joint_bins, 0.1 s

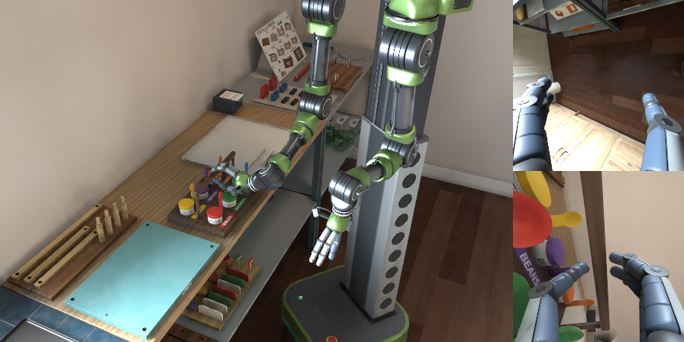R joints -32 -4 75 -55 -73 101, 495 -230 144, 62 -78 4, -2 4 100, 31, tips 0 -24 145, 12 24 146, -12 24 146. L joints 26 -17 121 5 -109 6, 386 358 178, 50 24 -83, -69 -46 -55, 126, tips 0 75 145, 12 -74 147, -12 -74 147. Torso joints 828. Base. Camera 1089 1359 1305, -36 -75 -56, -90 43 0

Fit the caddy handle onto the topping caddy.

126 128 129 128 126 129 64 128 128 128 128 128 128 128 128 128 128 128 128 128 128 128 255 128 128 128 128 128 128 128 128 128 128 128 128 128
